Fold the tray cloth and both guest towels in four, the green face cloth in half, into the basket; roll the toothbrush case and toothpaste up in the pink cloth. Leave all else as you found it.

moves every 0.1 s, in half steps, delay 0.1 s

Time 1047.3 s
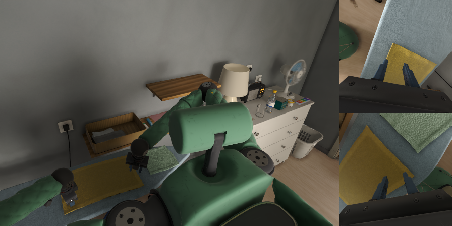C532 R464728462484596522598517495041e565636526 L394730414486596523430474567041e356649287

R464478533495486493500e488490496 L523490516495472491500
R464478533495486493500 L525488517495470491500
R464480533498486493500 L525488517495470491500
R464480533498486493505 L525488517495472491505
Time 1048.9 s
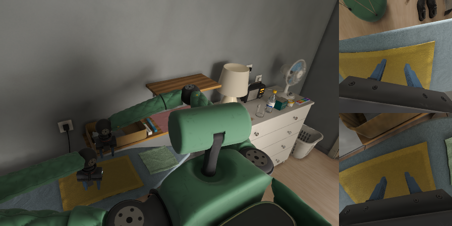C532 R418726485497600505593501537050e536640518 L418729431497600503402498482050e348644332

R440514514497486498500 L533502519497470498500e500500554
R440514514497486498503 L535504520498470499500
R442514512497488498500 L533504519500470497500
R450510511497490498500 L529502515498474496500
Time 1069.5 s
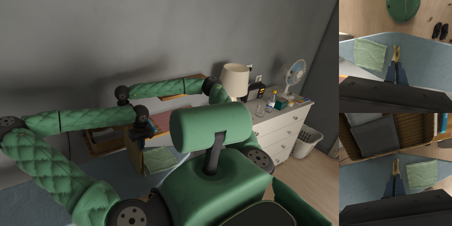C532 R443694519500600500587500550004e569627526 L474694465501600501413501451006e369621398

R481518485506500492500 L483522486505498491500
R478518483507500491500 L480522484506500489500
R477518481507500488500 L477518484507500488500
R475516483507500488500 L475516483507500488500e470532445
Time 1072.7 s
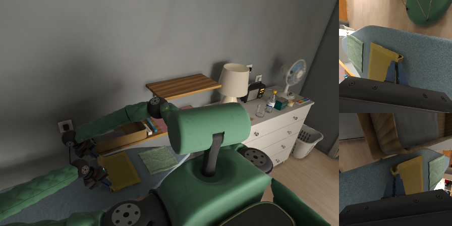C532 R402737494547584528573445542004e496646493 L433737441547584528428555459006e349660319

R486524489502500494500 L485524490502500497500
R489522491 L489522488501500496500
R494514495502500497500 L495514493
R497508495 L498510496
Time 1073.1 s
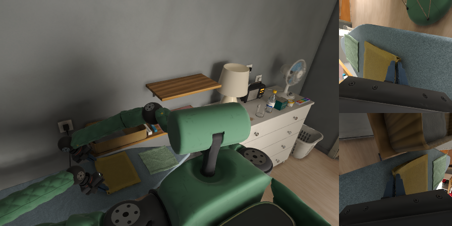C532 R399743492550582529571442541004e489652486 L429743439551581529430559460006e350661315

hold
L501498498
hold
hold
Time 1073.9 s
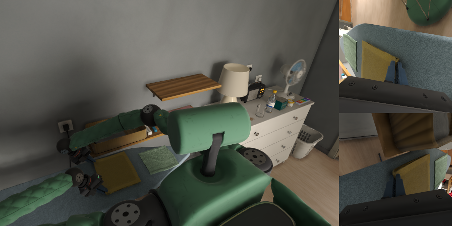C532 R397744491551581529570442541004e488653485 L428745438551581529430559460006e350661314

R491500493 L489500491
R487502490501498498500 L486500492
R486502489 L485500490
R487500490 L486500489501500498500
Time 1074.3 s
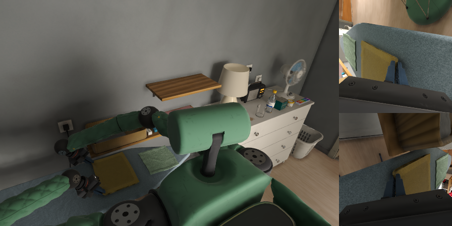C532 R395745490551581530570441541004e486654482 L425745437551580530430559461006e350661310

R489498491503500500500 L490500490
R490498490 L491498493
R495498493501500498500 L494498495
R500498497 L498498496
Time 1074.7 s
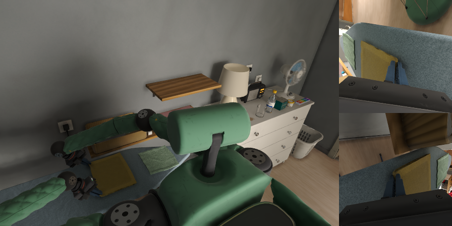C532 R391746488551580531569440540004e482656478 L422746435552580531430560461006e351661306

R501496498 L500498497
hold
hold
L503496500501500498500
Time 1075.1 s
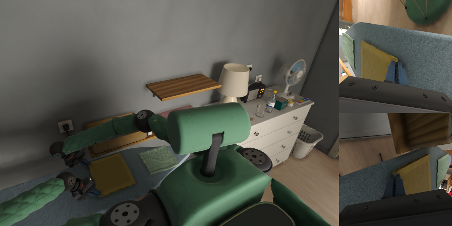C532 R391746487552580531569440540004e482656478 L421746435552580531430560461006e351661306

hold
hold
hold
R503494500500500500517 L503494500499500502515
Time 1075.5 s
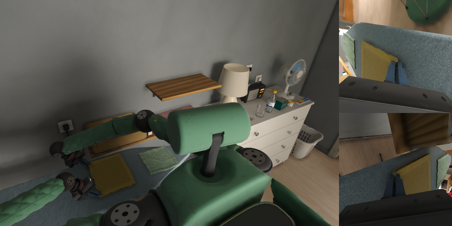C532 R391746487552580531569440540004e482656478 L421746435552579531431561461006e351661305

R501490498 L501490498
R498486496500500500517 L498486496500500500512
R493478492 L495480493
R492472491500500500503 L492472491500500500503
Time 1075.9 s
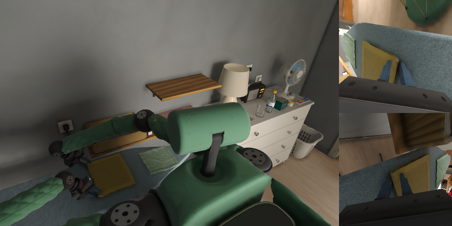C532 R390744487552580530569440540024e482655477 L420744434552580531431561461024e351661305

R489466488 L489466488
R490464490499500502503 L486464489502502501503
R499466494496496502500 L487468490502506504500
R512470502493490505500 L489472491502512507500
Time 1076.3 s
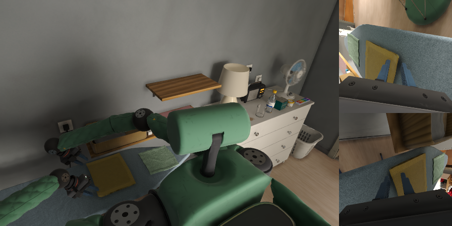C532 R387737485551581530569441541030e480652475 L417737432552580531430561462030e352659300

R528474507488486508500 L489478494504518511500
R538478510484482510505 L491484495507522513505
R543480514483482512500 L491488495508524516500
R543482511483482512503 L491488495508524516503
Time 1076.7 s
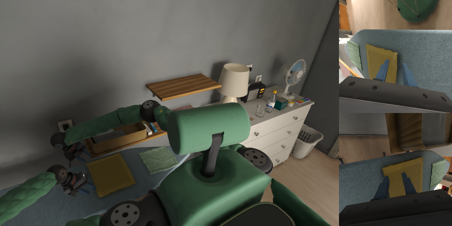C532 R392733487542586528567449554035e488646485 L414734431549583527421555475035e352657299

R543480511483480512500 L491486493508524516500e497490510
R543480511480478512500 L489488494508526516500
R544478512480480512500 L489486494508526516500
R544480509483482512505 L491488495508524516505
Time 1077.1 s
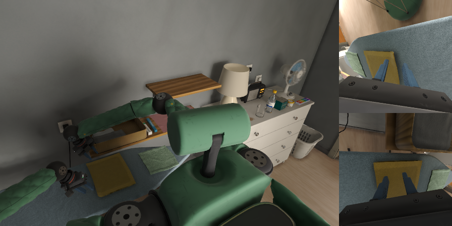C532 R402729490529594521561466572038e507641502 L411731430543587523411545496038e352655299

R544480509483480512500 L491488495508524516500
R544480509483480512500 L490488497506524515500
R544482509483480512500 L493488499507524513500
R541486507484478510503 L495490503507524513503
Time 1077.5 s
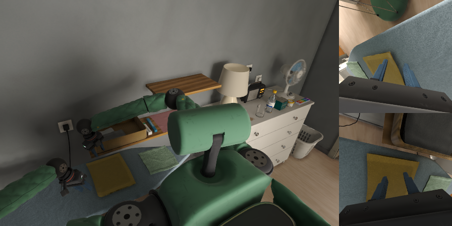C532 R410725492519597513553479582043e519640509 L409729429538590521407536513043e352655299

R539492503488476511500e544510525 L496494512507524511500
R538496500491474511500 L496496517508522509500
R537500496491474511500 L498496522507522508500
R535502495491474511500 L498496524507522508500
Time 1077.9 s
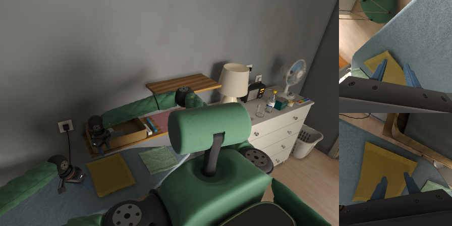C532 R418724492509599508537490592046e532640517 L407729432534592520409527531046e351654302

R537500496494472511500 L500496526507522508500
R537500496494472511504 L500498526507522508504
R537500496493472512500 L498498524505522507500
R537500496493474512500 L501496524505522507500
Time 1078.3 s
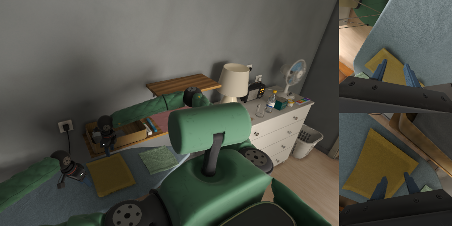C532 R425725491499600503518497598046e544642521 L406729438533593518414521547049e350655308

R538500494493474512500 L501496524507522508500
R536500493493472512500 L498498524507522508500
R535500495494472511500 L498498524507522508500
R535502495494472511500 L500498526507522508500
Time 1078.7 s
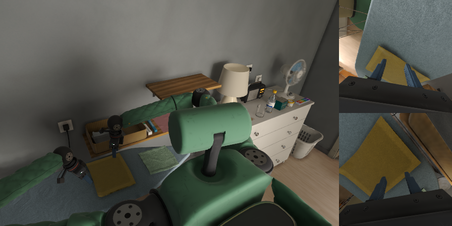C532 R433726491489599497495503600050e559647526 L406729444530594517424513563050e349655316

R535506492494474511500 L502500527508520506503e496496543
R533510491496474512503 L500504528506520505500e496498543
R528516487496472515500 L499510530505520507500
R524520486496474515500 L501514531505520507500
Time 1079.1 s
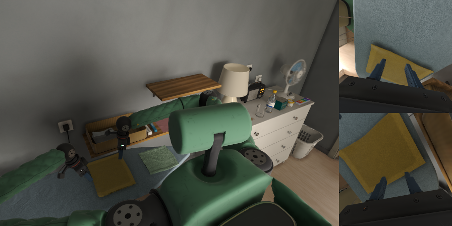C532 R440729489481598490474505596053e570652528 L405731450529594516434507575053e348655324

R524522483499476514500e529532502 L502516532505518507500
R522522482499476514500e529526502 L504516531503518505500
R522522485499476514500 L502514530503518505500
R520522485500478513500 L503514525503516505500
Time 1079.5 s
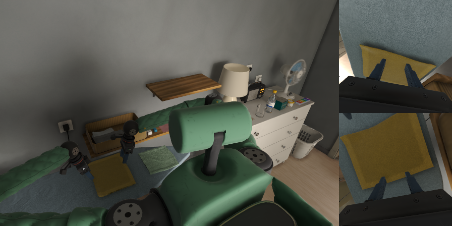C532 R444733486474596486459502591053e576655528 L405734456528595515444503583053e348655330

R515512491501486508500 L502508520503510505500
R509504495499492504500 L503502510
L502498501502502501500
hold
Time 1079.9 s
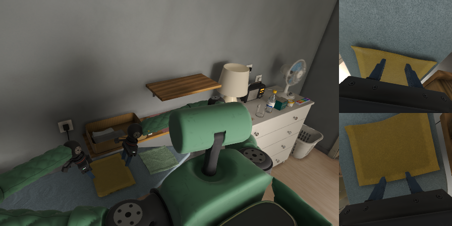C532 R446736484471594483450500586053e581660529 L405736460526595515450500586053e348657335

hold
hold
L506502502
L509506505
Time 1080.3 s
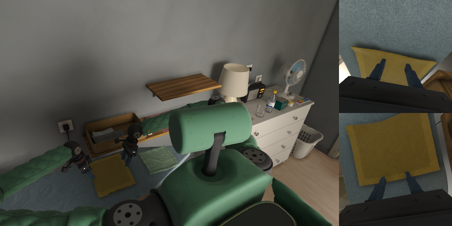C532 R446736484471594483450500586053e581660529 L405736460526595516450500587053e348657335

L512512507
L515518507
L517522508
L517522508
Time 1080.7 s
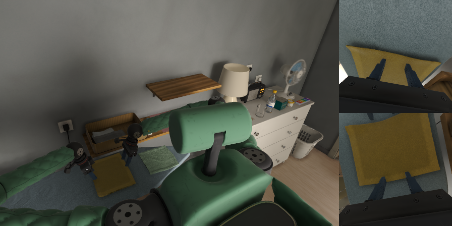C532 R446736484471594483450500586053e581660529 L408741462526595515450500587053e348659339

L515518507500498500500
L509510505
hold
hold
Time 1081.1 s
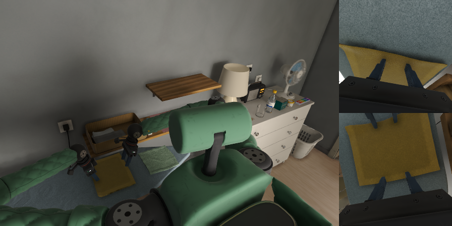C532 R446736484471594483450500586053e581660529 L409744463526595516449500586053e349660341

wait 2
L504498498
L506500499
L504502501
hold
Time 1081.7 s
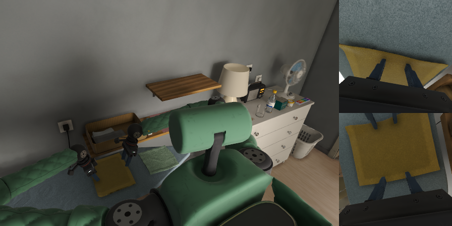C532 R446736484471594483450500586053e581660529 L410745463526595516449500586053e349661341

L503500500
L504500498
L504500498
L503500500
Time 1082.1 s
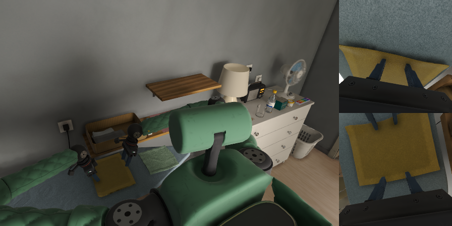C532 R446736484471594483450500586053e581660529 L410745463526595516449500586053e349661341

L504500501
L503500500
L498500496500500500497
L497500495
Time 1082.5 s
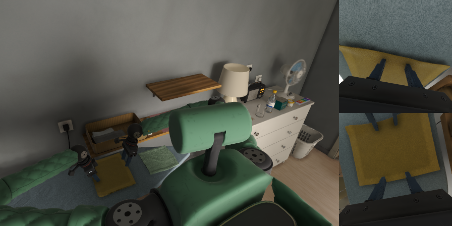C532 R446736484471594483450500586053e581660529 L410746463526595516449500586053e349661341

L497500495
L495500493
L494500495
L495500496
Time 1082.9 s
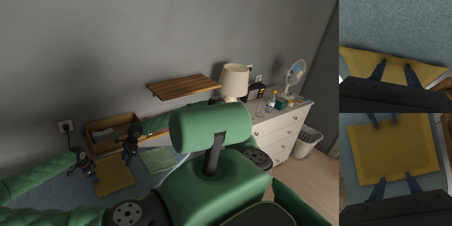C532 R446736484471594483450500586053e581660529 L408747462527595516449500586050e349662340

L497500495
L495500493500500500503
L494500495
L495500496
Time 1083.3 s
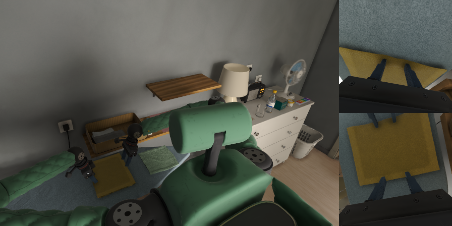C532 R446736484471594483450500586053e581660529 L407747462527595516449500586050e349662338

L500502497
L501500498500500500497
hold
hold
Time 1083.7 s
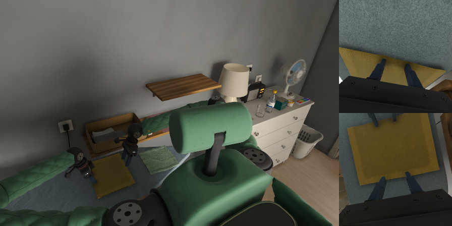C532 R446736484471594483450500586053e581660529 L406747461527595516449500586050e349662338

L503500500
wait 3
L503500500499500502503
hold
L501502498
L500502497500500500497
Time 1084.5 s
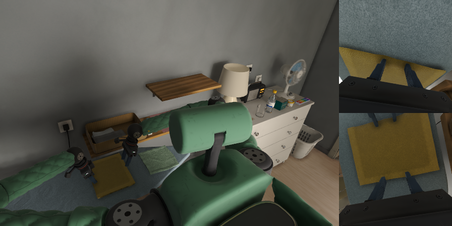C532 R446736484471594483450500586053e581660529 L406747461527595515449501586053e349662338

L497500495
L495502493
L497504495
L497502495
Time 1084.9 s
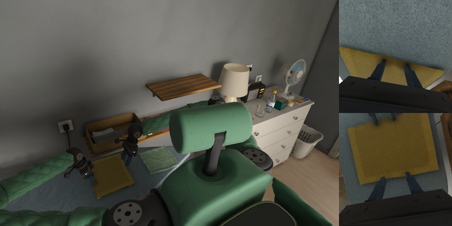C532 R446736484471594483450500586053e581660529 L405747461527595516449501586050e349662337

L494504495
L494504495500502503503
L494504495
hold
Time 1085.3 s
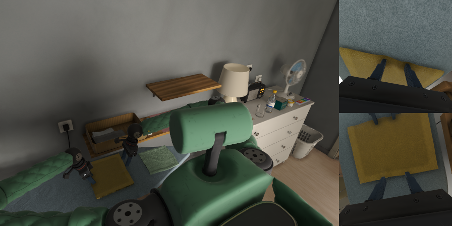C532 R446736484471594483450500586053e581660529 L404747460527595516449500586050e348662336

L500504497
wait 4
R501498498
R501502498
R502510501500504503500 L500500497499502502500
R503518502499508504500 L500498497499504502500
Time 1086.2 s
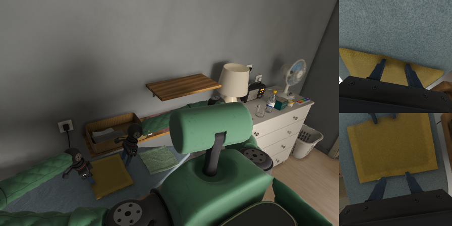C532 R446737484471594483450500586053e581660529 L404747460527595516449500586052e348662336

R503522502498508506500 L498494499500504503500
R500522503499508504500 L500492500500504503500
R500520503 L499492502499504502497
R500518503 L499494504500502500509
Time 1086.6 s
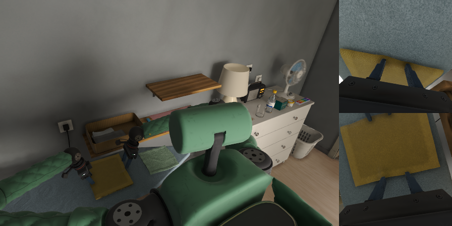C532 R445742485467593484455500589053e582664528 L403747460527595515452500588053e348662336

R502516501
R501514498 L503498502
R500510497499500502500 L503498502
R497506498 L502500501
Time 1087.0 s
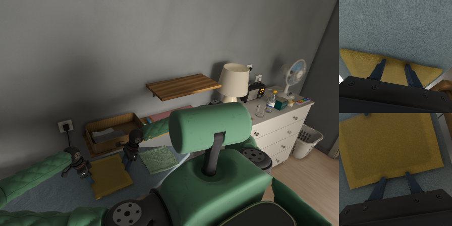C532 R445746485467593484455499589053e582666528 L403747461527595514453500588052e348662336

R497502498500500500497 L503500500
R497498495500500500496
R497498495500500500509
R495498496 L503500500
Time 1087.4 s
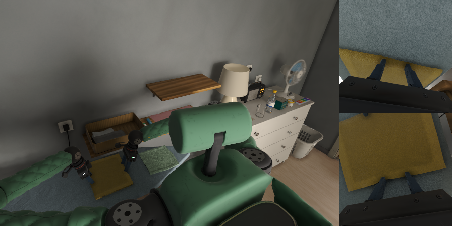C532 R444747485466593483455500589049e581667528 L403747461527595514453500588052e348662337

R495498496
R497496495
hold
R501498498
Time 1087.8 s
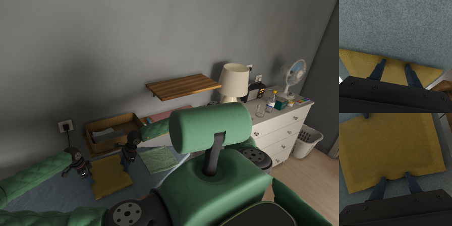C532 R443747484467593483455500589052e579667528 L403747461527595514453500588052e349662337

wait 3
R501498498 L503500500
R501500498
R501502498 L506500499
R501502498 L506502499
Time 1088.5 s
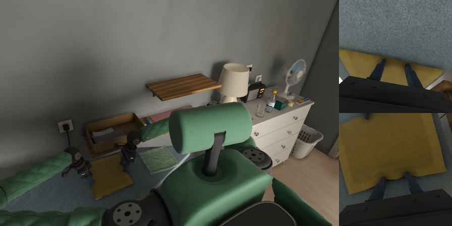C532 R442747484467593483455500589052e579668528 L403747461527595514453500588052e349662337

hold
R501500498
R501502498500500500493 L503502500500500500493
hold
R501500498500500500493
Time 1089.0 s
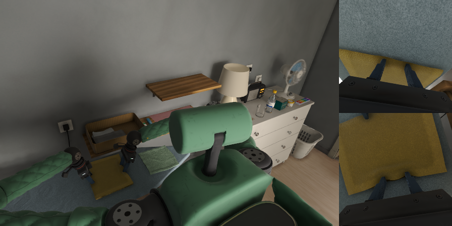C532 R442748484467593483455500589052e579668528 L403747461527595514452500588046e349662337

R501502498
R501502498500500500493 L504502498500500500493
hold
hold
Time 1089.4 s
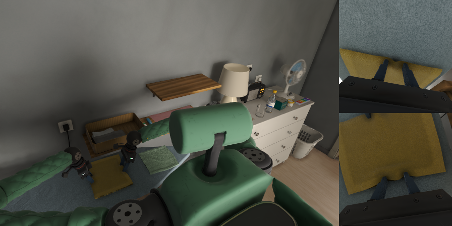C532 R442748484467593483455500589045e579668528 L403747461527595514452500588039e349662337

hold
R501502498500500500494 L503502500499500502494
hold
L503502500500500500500
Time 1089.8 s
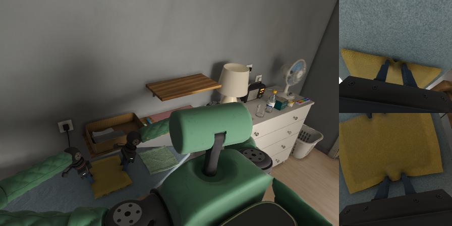C532 R442748484467593483455500589033e578668528 L403747461527595514452500588033e349662337

hold
R501502498500500500494 L504502498500500500494
hold
hold
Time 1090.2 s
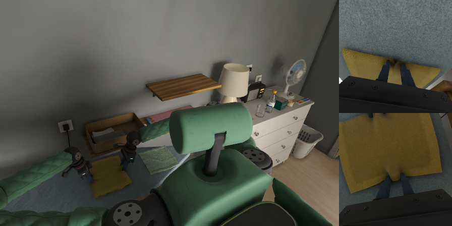C532 R442748484467593483455500589027e578668528 L403747461527595514452500588028e349662337

hold
R503502500500500500493 L503502500500500500493
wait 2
L504504498
R503502500500502500493 L504502498500500500493
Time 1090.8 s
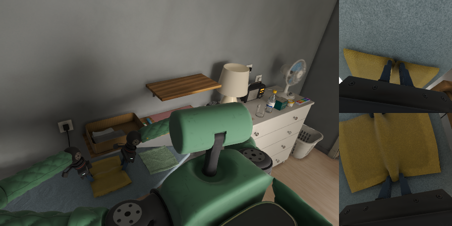C532 R442748484467593483455500589021e578668528 L403747461527595514452500588021e349662337

R501504498
R503502500500500500500
R503502500
R501504498500500500492 L503504500499500502492
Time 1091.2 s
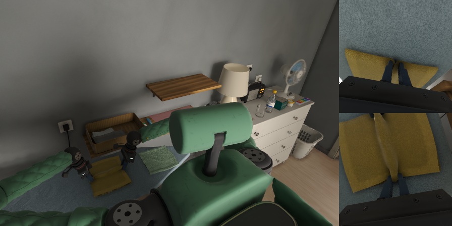C532 R442748484466593483456500590015e579668528 L403747461527595514452500588016e349662337

R503502500500500500492 L503504500499500502492
R503502500500500500494 L504502498500500500494
R503504500500500500494 L504502498500500500494
R503502500500500500494 L503504500500500500494
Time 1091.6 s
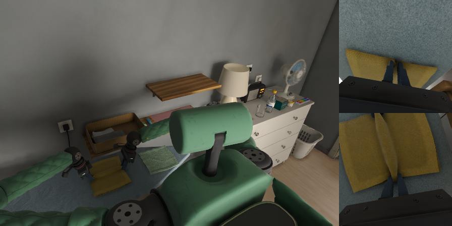C532 R442748484466593483455500590011e579668528 L403747461527595514452500588011e349662337

R503502500501500498495
R503504500501500498495 L503502500
R503502500500500500495
hold
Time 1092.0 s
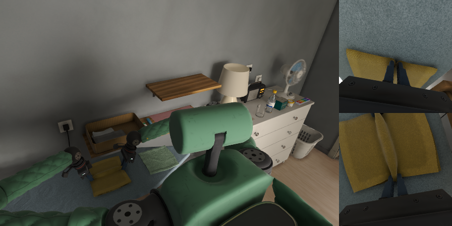C532 R442748484466593484455500589010e578668528 L403747461527595514452500588010e349662337

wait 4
R503500500 L503500500
R503496500501498498500 L503496500
R503490500501496498500 L503490500502498501500
R502482501501494498500 L504484498
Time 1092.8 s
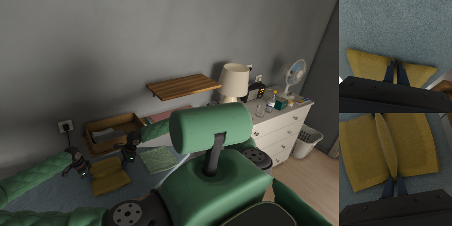C532 R442747484467593483455500589010e578668528 L403747461527595514452501588010e349662337

R503472500500494497500 L504476498502498501500
R504464498501494496500 L504468498499498502500
R504460498502496497500 L504462498499498502500
R503456500502496497500 L504456501499498504500
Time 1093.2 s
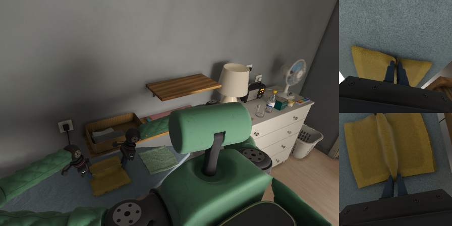C532 R442743484469594482451500587010e578665528 L403743461526595515451500587008e348661336

R503454500502498494500 L504454501
R503450500502500494500 L504450501499500504500
R503450500504500495500e484468500 L503450500498500503500e499478514
R503452500504500495500 L503452500498500503500
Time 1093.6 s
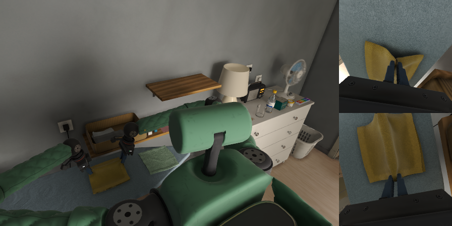C532 R442733484473595484450500586010e576659528 L403733461524596514450499587008e348658336

R503450502504500495500 L503448502498500506500
R503450502502500494500 L505450504
R504446508502500494500 L505448509498500503500
R503446512502500494500 L503446512496500505500
